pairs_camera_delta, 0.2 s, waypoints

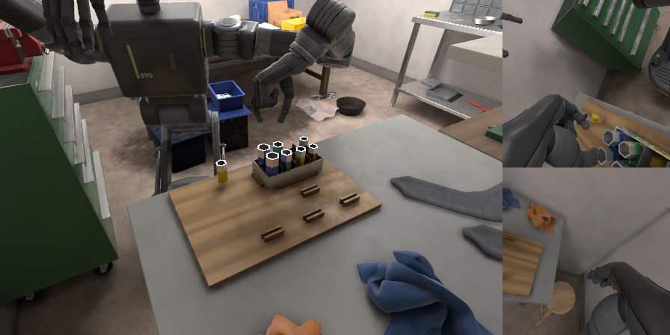R -282 -236 522, 1 79 62, 8 61 -79, 96, tips 15 -12 123, 21 106 124, 4 106 125, -13 107 122, -28 104 102. L 43 -113 636, -2 92 39, 100 4 -4, 18, tips 15 -24 124, 15 -70 125, 7 -44 70, -10 -40 64, -22 -40 58. Camera 467, -2 -79 -61

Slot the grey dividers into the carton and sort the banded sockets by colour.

R: position x=+0 y=+1 z=-1 rotation rx=+0.0 ry=+0.1 rz=-0.1 | L: position x=-43 y=+7 z=-22 rotation rx=+5.3 ry=-5.8 rz=-4.1 grip=+1 thumb thumb_x=+0 thumb_y=+0 thumb_z=+0 index index_x=+0 index_y=+0 index_z=+0 middle middle_x=-1 middle_y=+0 middle_z=+1 ring ring_x=+0 ring_y=+0 ring_z=+1 little little_x=+0 little_y=+0 little_z=+1
